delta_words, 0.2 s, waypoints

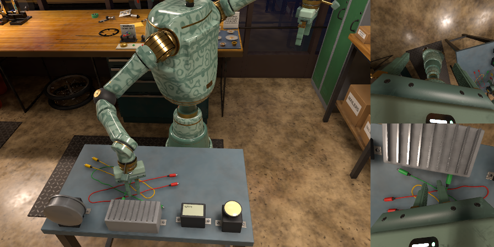R -234 862 609, 3 97 -24, -95 -5 -31, 23. L 474 460 1073, 0 100 0, -56 0 -83, 110. Base. Camera 937, -2 65 76, 100 4 0

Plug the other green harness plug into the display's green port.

R right 17 up 1 away 2 tipaway 1 ccw 9 tipleft 1 L right 0 B500500500
